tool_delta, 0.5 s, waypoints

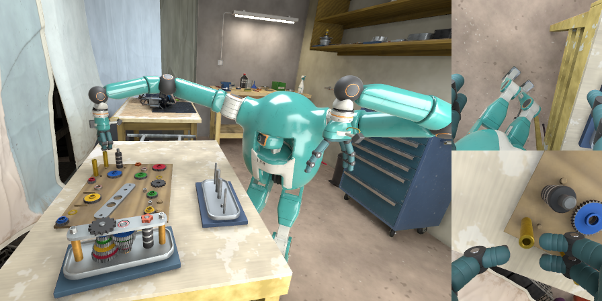R -510 407 981, 0 100 -1, 66 0 -75, 27, tips 0 -25 129, 12 20 131, -12 20 131. L 342 285 665, 0 100 0, -96 0 -29, 126, tips 0 75 145, 12 -74 147, -12 -74 147. Base. Camera 503, 3 36 93, 100 -7 0

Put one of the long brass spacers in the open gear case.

R500500504500500500494t500504500i500498500m500498500 B500500500
